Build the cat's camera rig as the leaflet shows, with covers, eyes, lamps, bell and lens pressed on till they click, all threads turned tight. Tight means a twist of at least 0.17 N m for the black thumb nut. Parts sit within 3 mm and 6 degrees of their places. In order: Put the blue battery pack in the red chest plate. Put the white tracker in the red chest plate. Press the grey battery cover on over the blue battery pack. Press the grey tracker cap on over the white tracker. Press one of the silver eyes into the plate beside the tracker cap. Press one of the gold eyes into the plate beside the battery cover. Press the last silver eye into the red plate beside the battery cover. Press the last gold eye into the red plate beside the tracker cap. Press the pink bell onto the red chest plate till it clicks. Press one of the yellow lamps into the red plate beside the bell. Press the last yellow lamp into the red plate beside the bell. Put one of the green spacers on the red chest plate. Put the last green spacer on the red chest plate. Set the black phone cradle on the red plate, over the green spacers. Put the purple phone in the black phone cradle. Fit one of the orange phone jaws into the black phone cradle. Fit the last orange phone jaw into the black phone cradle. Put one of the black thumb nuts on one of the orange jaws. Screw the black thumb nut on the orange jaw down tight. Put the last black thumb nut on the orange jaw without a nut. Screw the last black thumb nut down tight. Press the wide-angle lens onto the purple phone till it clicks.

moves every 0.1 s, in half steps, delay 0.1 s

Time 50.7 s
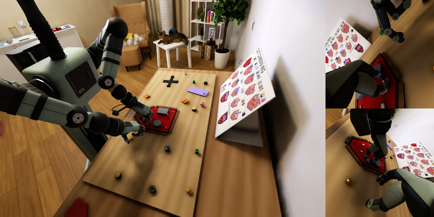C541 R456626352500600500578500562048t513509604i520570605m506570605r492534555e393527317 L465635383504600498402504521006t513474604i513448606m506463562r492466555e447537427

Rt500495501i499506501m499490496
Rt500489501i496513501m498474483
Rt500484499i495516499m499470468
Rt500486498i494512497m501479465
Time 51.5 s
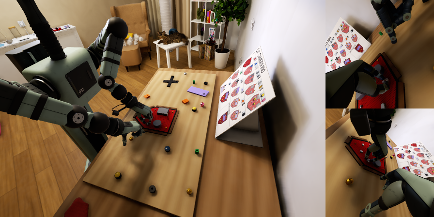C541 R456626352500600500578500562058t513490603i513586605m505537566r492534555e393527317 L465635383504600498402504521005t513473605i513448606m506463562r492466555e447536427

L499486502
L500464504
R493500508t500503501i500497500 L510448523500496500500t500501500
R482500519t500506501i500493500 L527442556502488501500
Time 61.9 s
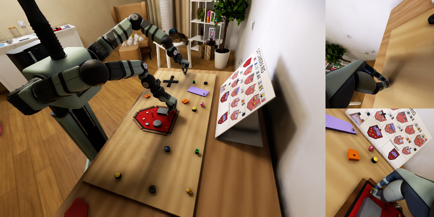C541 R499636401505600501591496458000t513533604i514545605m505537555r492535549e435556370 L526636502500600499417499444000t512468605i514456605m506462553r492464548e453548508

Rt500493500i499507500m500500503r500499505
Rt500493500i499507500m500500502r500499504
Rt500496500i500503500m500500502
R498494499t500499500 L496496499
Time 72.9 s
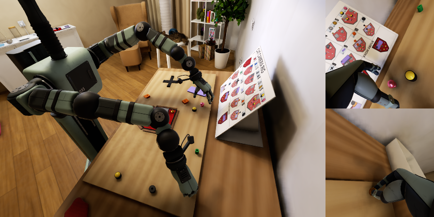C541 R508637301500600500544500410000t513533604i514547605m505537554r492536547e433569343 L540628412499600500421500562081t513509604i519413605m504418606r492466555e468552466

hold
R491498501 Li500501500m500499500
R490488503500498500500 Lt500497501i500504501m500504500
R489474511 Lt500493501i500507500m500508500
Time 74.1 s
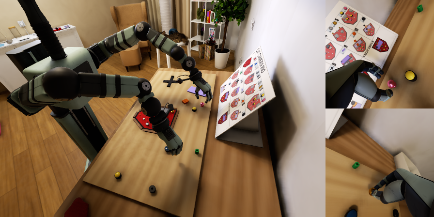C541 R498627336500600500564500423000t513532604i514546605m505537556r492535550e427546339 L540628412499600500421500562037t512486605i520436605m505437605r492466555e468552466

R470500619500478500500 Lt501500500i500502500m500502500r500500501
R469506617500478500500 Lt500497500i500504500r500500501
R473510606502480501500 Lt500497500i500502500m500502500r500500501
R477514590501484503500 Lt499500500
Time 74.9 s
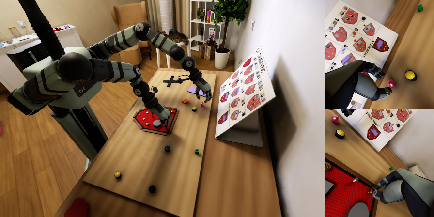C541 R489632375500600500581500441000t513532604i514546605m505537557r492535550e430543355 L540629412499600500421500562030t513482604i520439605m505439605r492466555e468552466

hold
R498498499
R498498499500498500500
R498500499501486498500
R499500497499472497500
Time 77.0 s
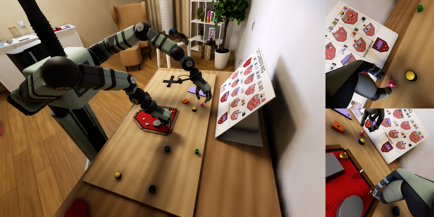C541 R490633374503600499598497479000t514532604i514546605m505537557r492535551e426541344 L540629412499600500421500562030t513482604i520439605m505439605r492466555e468552466

R496500499500496500500
R493500502502492501500
R493502502502490501500
R496502499502490501500
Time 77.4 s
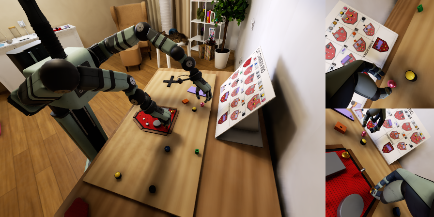C541 R490633374503600499598497482000t514532604i514546605m505537557r492535551e426542342 L540628412499600500421500562030t513482604i520439605m505439605r492466555e468552466

R498504499502492501500
R497506501
R498508499
R498510499
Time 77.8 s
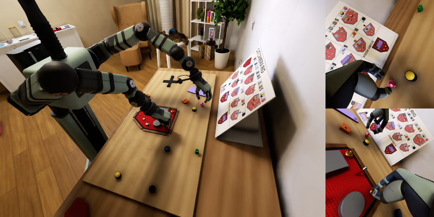C541 R490635374502600500599498487000t514533604i514546605m505537557r492535551e425543340 L540628412499600500421500562030t513482604i520439605m505439605r492466555e468552466

R497510501
R496510500
R497514501t500503499
R498516499t500504499i501496499r500500499
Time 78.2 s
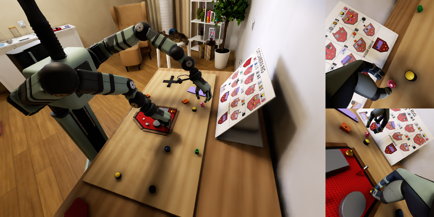C541 R490636374503600501599497487000t513532604i514546605m505537557r492535551e426543340 L539628412500600500421500562030t513482604i520439605m505439605r492466555e468552466

R496516499t500505499i501495499
R496516500t500506498i501495498m500500499r500501498
R496512500t500505499r500501499
R496504500t500501499i500500499m500500501r500500502
R496498500t499496500i499504500m500501503r500499504
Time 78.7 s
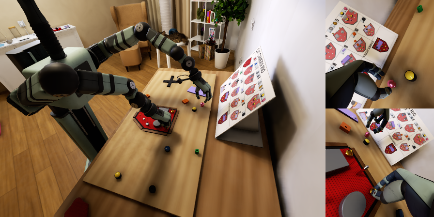C541 R490636374503600501599497487000t513532604i514546605m505537556r492535549e426544340 L539628412500600500421500562030t513482604i520439605m505439605r492466555e468552466

Rt499494501i499506501m500499506r500499505
Rt499494501i499506501r500499504
Rt500496501
R498496499t500499500
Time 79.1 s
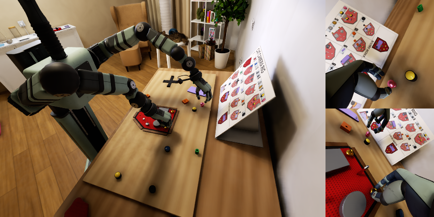C541 R489636374502600500599498487003t512528604i513551605m506537561r492534554e426543341 L540629412499600500421500562030t513482604i520439605m505439605r492466555e468552466

R498488499 L498504499
R497470497 L498516499500502500500
R481462482 L498524499
R456470453500496500500 L498526499
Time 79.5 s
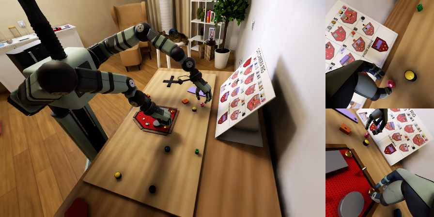C541 R489633374502600500599498487005t512527604i513552605m506536562r492534555e424541340 L540630412499600500422500562030t513482604i520439605m505439605r492466555e468553466

R436484427499494502500 L496520499t500498500i500503500m500503500
R429492418499494502500e437492415 L496514499t500494500i500506500m500507500
R428496416500494500500 L498508499t500491500m500505500
R428498416500494500500 Lt500496500i500505500m500505500
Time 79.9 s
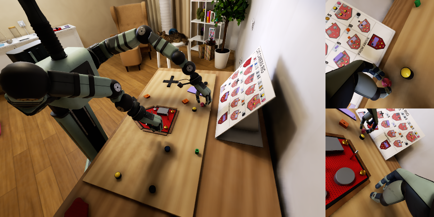C541 R478629360502600500600498490005t512527604i513552605m506536562r492534555e413536326 L540635412499600500422500562025t513480604i520442605m505442605r492466555e469556465

R427498417499494502500 Lt500496500i500505500m500505500
R427498419501494503500 Lt500496499i500502499m500502499
R427500419501494503500 Lt502479493i499509497m500508496r500500498
R427500417499496502500e384542439 Lt504466483i498515494m500514492
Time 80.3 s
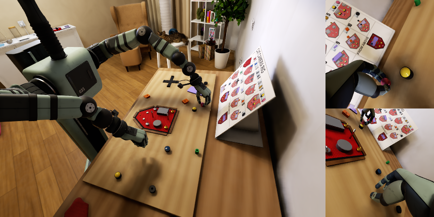C541 R462628342501600501600499495005t512527604i513552605m506536562r492534555e393538308 L540636412499600500422500562016t513476605i520447605m505447605r492466555e469556465

R430500421499496502500 Lt505464479i497518492m499517491r500500497
R436500427499494502500 L497498501t505465481i497520492m499518491
R446498440 Lt505468482r500500498
R461498457499498502500 L499500504498500499500t504470484m504515493r500500498
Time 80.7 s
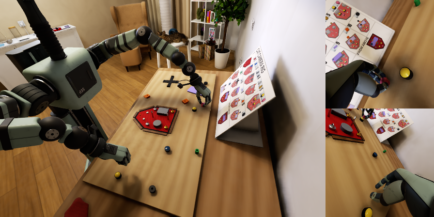C541 R447629324500600501600500499005t512527604i513552605m506536562r492534555e366549296 L540635411499600500422500562009t513469603i520446605m500450604r492466552e469556465

R476500473499498502500 Lt503476487i493520492m504509496r500500498
R489500489 L499502502t504484493i492517495m502501501r500500498
Lt502492497i492514496m501498502r500500498
Lt501496499i493513497m500494504r500500498
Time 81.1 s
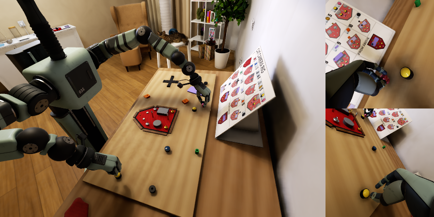C541 R441629318500600501600500501005t512527604i513552605m506536562r492534555e356557294 L540635411500600499422501562000t513463601i526443606m504461599r492466550e469556465

Lt500499500i494512497m501492504r500499498
Lt499500500i495511497m501490505
Lt499501501i496511498m501489506
R500498504 Lt498502501i497510498m501488506r500499501
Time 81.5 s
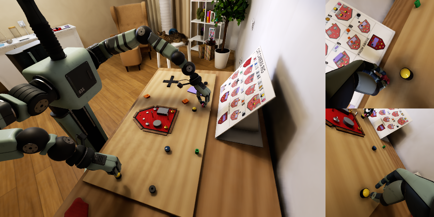C541 R441629318499600501600501501005t512527604i513552605m506536562r492534555e356556294 L540635411500600499422501562001t514465602i523441607m504462599r492465548e469556465

Lt498503501r500500502
R500498504 Lt498503501i497510498r500500503
Lt498503501
R499498502 Lt499503501m501489506r500500503
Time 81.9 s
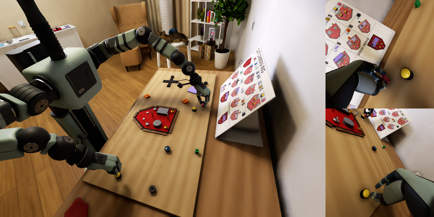C541 R442629318499600501600501501005t512527604i513552605m506536562r492534555e357556294 L540635411500600499422501562003t513467603i523441607m504462599r492465550e469556465

Lr500501502
L499502504t499504501i497509498m501487507r500501504
L499498504i497511497m501484507
L499494504i496513497m501482508
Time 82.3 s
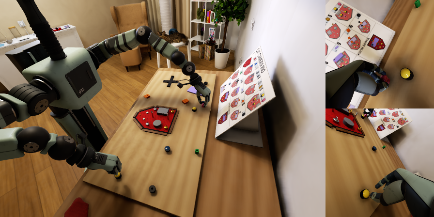C541 R442629318499600501600501501005t512527604i513552605m506536562r492534555e357556294 L540635411500600499422501562006t513470604i523441607m505462599r492466553e469556465

L499490502i496515496m501480508r500500501
L499488504i496515496m501480508
L499492504i497512496m501484506
L499496504i500501500m501489504
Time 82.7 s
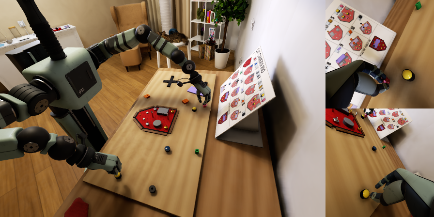C541 R442629318499600501600501501005t512527604i513552605m506536562r492534555e357556294 L540632411500600499422501562009t512472605i519453604m505449605r492466555e469555466

Li501495502
Li502494503m500496502
Li501496501m500499501
Li501498500m500501500
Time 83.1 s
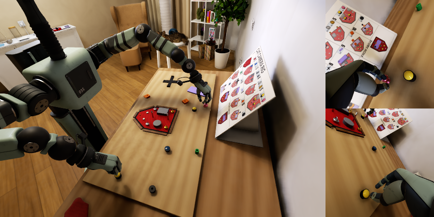C541 R442629318499600501600501501005t512527604i513552605m506536562r492534555e357556294 L540631411500600499422501562013t512472605i519452605m506441608r492466555e469554466

Lm500502500
L499506504m500502499
Lm499502500
Lm499502500
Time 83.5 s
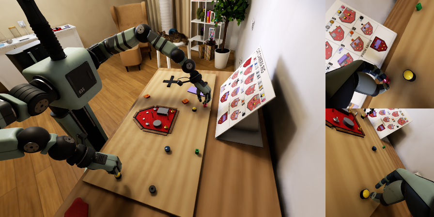C541 R442629318499600501600501501005t512527604i513552605m506536562r492534555e357556294 L540632411500600499422501562012t512472605i520450605m506446607r492466555e469554466

hold
hold
Lm501500500
hold
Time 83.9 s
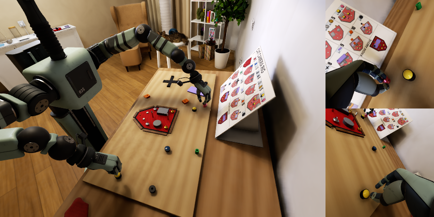C541 R442629318499600501600501501005t512527604i513552605m506536562r492534555e357556294 L540632411500600499422500562010t512472605i520450605m505449606r492466555e469554466

hold
Lm500500499
hold
L497492501
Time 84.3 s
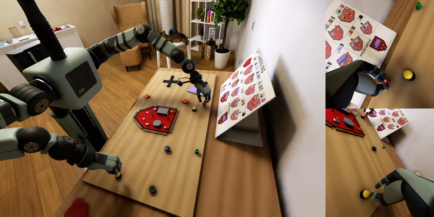C541 R442629318499600501600501501005t512527604i513552605m506536562r492534555e357556294 L540632411500600499422500562010t512472605i520450605m506449606r492466555e469554466

L499486502
L502482501
L505482498t500501500i500498500m500499500
L510488496t500505500i500495500m500495500
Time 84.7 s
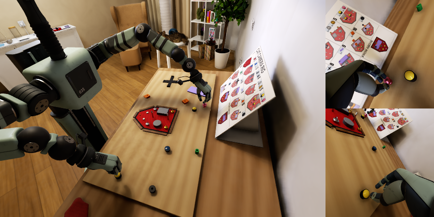C541 R442629318499600501600501501005t512527604i513552605m506536562r492534555e356556294 L540630411500600499422500562010t512472605i520450605m506449605r492466555e468553466

L516494493t500508499i500492500m500492500
L510500496502500501500t500509499i500491500m500491500
Lt500506500
L497498501
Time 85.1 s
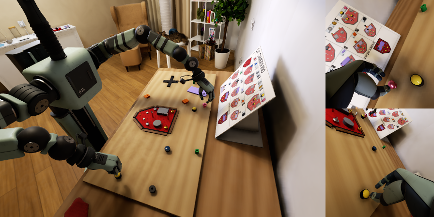C541 R442629318499600501600501501005t512527604i513552605m506536562r492534555e356556294 L543628410499600500422500562024t512479604i520442605m506442605r492466555e469555462

hold
hold
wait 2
L499500504
hold
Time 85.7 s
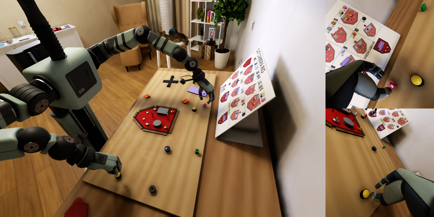C541 R442629318499600501600501501005t512527604i513552605m506536562r492534555e356556294 L543628410499600500422500562031t512482605i520439605m506439605r492466555e468555462

hold
hold
L499512504
L499524504498498499500
L497528503
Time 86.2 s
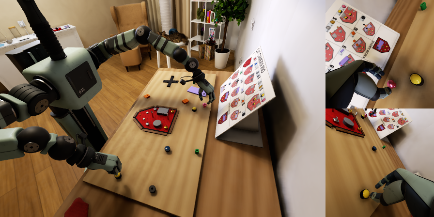C541 R442629318499600501600501501005t512527604i513552605m506536562r492534555e356556294 L543630410499600500422500562031t512482605i520439605m506439605r492466555e469555462

L497524503
L497518503
L499512502
L499504502
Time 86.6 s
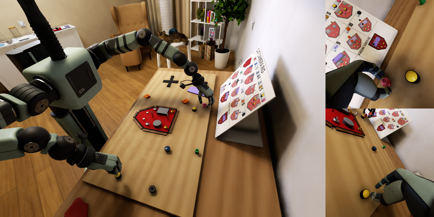C541 R442629318499600501600501501005t512527604i513552605m506536562r492534555e356556294 L543635410500600499421500562031t512482605i520439605m506439605r492466555e469558462

hold
Lt501497500i500501500m500501500
Lt501494500i500505500m500505500
Li500508500m500508500
Lt500495500i500504500m500505500
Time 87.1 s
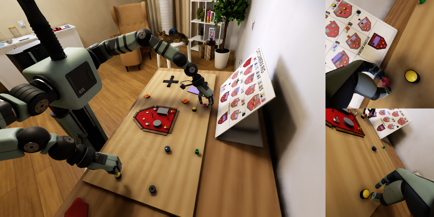C541 R442629318499600501600501501005t512527604i513552605m506536562r492534555e356556294 L543636410500600499421500562027t513480605i520441605m506440605r492466555e470559462

Lt500496500i500504500m500505500
Lt500496500i500504500
Lt500494498i499503499m499503499
Lt501486495i499506498m499506497r500500498
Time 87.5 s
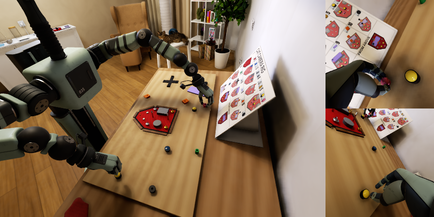C541 R442629318499600501600501501005t512527604i513552605m506536562r492534555e356556294 L543636410500600499421500562017t513476605i520446605m506447605r492466555e470559462

Lt502480492i498508497m499509496
Li498509497r500500497
Lt502482493i498511496m500509496
Lr500500498
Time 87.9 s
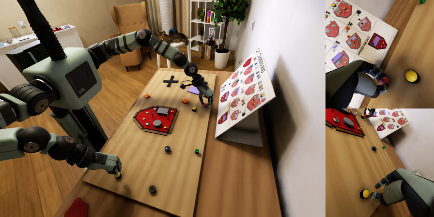C541 R442629318499600501600501501005t512527604i513552605m506536562r492534555e356556294 L543636410500600499421500562013t513473604i520446605m505448605r492466553e470559462

Lr500500498
Li499511497r500500498
Rt500496501i500505501m499500504
Rt500485502i499517502m499502517 Lr500500498
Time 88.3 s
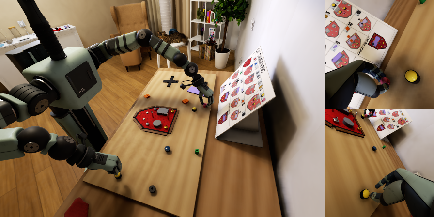C541 R442629318499600501600501501005t512527604i513552605m506536562r492534555e356556294 L543636410500600499421500562013t513473604i520447605m505448604r492466551e470559462

Rt500472501i504528501m499519535
Rt500469498i506527499m499546537
Rt500476497i506520497m500546524 Lr500499499
Ri504510497m501535507
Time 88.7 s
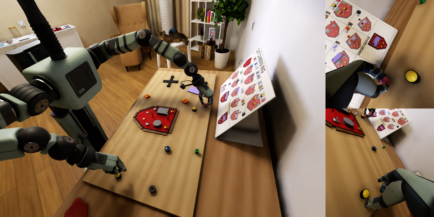C541 R442629318499600501600501501051t512502606i516579607m504554598r492534555e356556294 L543636410500600499421500562013t513473604i521447605m505448604r492466549e470559462

Rm501516500
Lr500499499
hold
hold
